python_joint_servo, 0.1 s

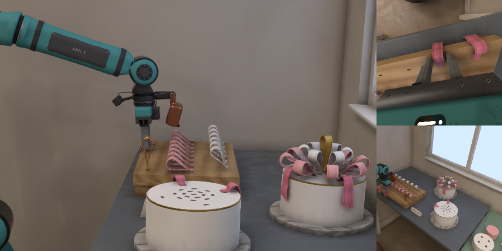R joints 9 -12 120 -1 69 11, 525 -76 83, 5 -2 -100, 34 94 0, 33. Base. Camera 38 -1865 521, 32 93 -20, 95 -32 3
arm.servo_j([0.156, -0.210, 2.090, -0.012, 1.206, 0.191])
arm.gripper.move(0.033)
base.move(0.000, 0.000, 0.000)

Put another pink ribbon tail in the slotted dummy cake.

arm.servo_j([0.156, -0.209, 2.095, -0.012, 1.198, 0.191])
